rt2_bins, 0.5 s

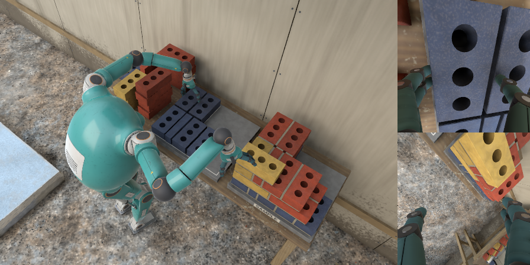R 308 -595 467, 26 -26 -93, 85 -39 35, 126, tips 0 -75 146, 12 74 147, -12 74 147. L 610 105 112, 4 -19 -98, 23 -95 19, 108, tips 0 65 146, 12 -60 147, -12 -60 147. Base. Camera -315 -1028 1704, 40 44 -80, 78 -63 4

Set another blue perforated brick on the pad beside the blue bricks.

0 128 128 128 128 128 128 0 128 128 128 128 128 128 128 128 128 126 136 129 128 128 128 42 128 128 128 128 123 127 128 121 127 128 128 128
